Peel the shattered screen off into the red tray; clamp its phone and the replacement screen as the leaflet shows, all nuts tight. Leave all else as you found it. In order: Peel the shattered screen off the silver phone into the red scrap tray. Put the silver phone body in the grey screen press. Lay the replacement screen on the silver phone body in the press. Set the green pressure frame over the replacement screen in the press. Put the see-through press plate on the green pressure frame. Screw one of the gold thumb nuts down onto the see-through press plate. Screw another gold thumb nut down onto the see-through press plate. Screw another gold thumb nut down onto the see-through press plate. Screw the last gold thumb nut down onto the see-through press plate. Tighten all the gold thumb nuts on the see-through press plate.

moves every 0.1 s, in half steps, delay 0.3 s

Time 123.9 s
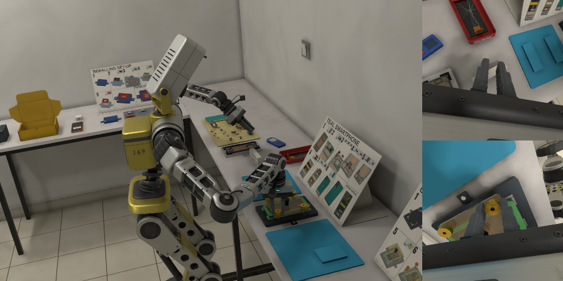C525 R540752619500600500401500510025e491705566 L528722749566570473463500407014e431673801

hold
R500500500500500500513
hold
hold
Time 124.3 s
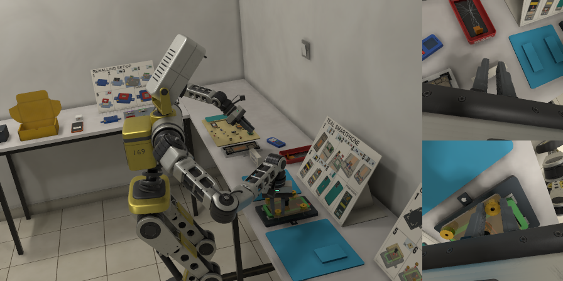C525 R540752619500600500401500512025e491705566 L528722749566570473463500407014e431673801

hold
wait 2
R500490500500452500500
R500478500500404500500
R506466500500386500500
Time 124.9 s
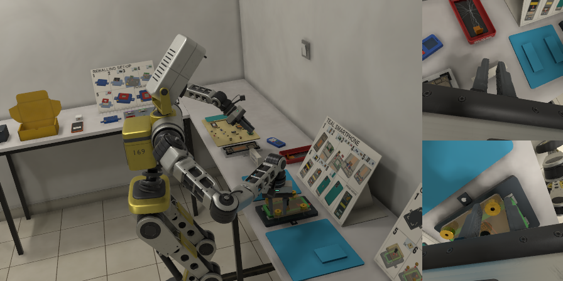C525 R540752619500600500401500512038e491705566 L528722749566570473463500407014e431673801

R516458504500384500500
R536466508500384500500
R551478512500384500500
R559490515500382500500
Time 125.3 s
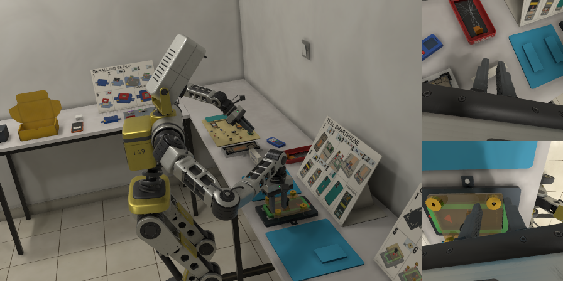C525 R541745619500600500422500438038e494700566 L528722749566570473463500407014e431673801

R560496516501382498500
R559500515501384498500
R553504513501384498500
R543512511501384498500
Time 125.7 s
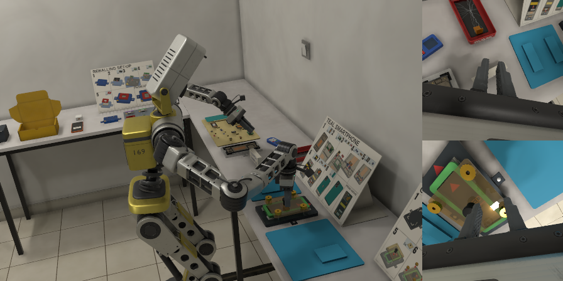C525 R553742622499600500498500400038e502697573 L528722749566570473463500407014e431673801

R535520510501384498500
R524526505500384500500
R514528503500384500500
R506526500501384498500
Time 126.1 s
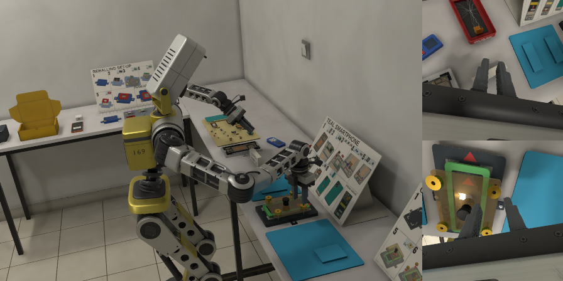C525 R564745625499600500582501442038e507695579 L528722749566570473463500407014e431673801

R502522501501386498500
R500516500501400498500
R500512500500420500500
R498506499500454500500
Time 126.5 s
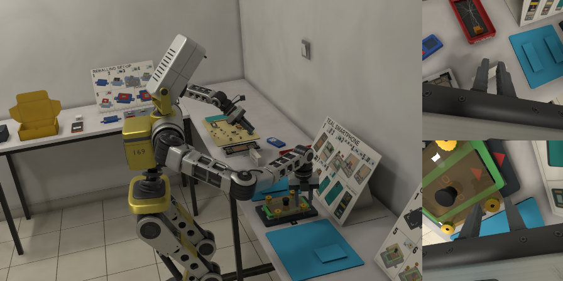C525 R565750625500600500599500514038e508694581 L528722749566570473463500407014e431673801

hold
hold
hold
R500500500500500500478
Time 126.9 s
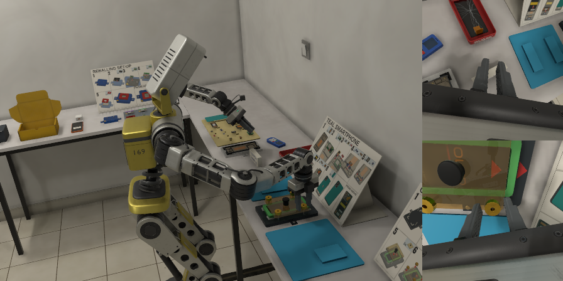C525 R565752625500600500587500550038e508694580 L528722749566570473463500407014e431673801

hold
hold
hold
hold
hold
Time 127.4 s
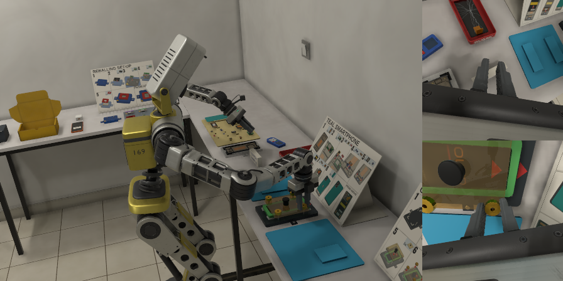C525 R565752625500600500587500550025e508694580 L528722749566570473463500407014e431673801

R500500500500550500500
R500500500500600500500
R500500500500618500500
R500500500500618500500
R500500500500618500500
R500500500500618500500
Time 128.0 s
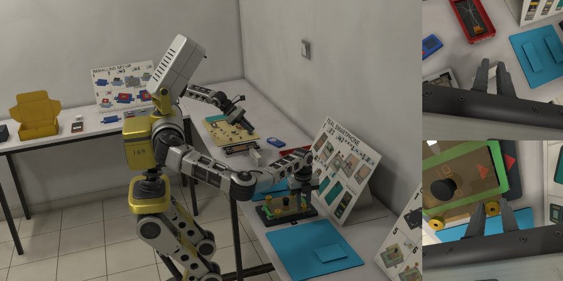C525 R565752625500600500600500493025e508695581 L528722749566570473463500407014e431673801

R500500500500618500500
R500500500500618500500
R500500500500620500500
R500500500500620500500
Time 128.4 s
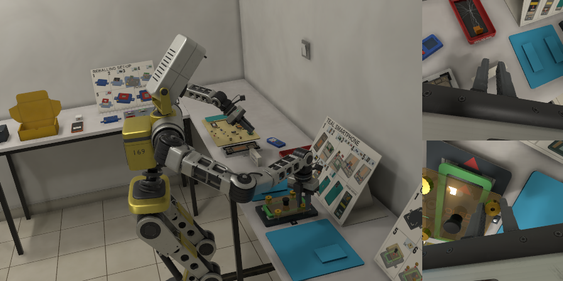C525 R565752625500600500549500413025e507697581 L528722749566570473463500407014e431673801

R500500500500620500500
R500500500500620500500
R500500500502620501500
R500500500502620501500
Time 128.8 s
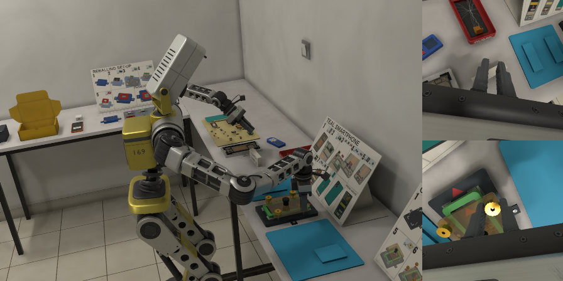C525 R565752625500600500464500407026e507700582 L528722749566570473463500407014e431673801

R500500500500620500500
R500500500500620500500
R500500500500620500500
R500500500500612500500
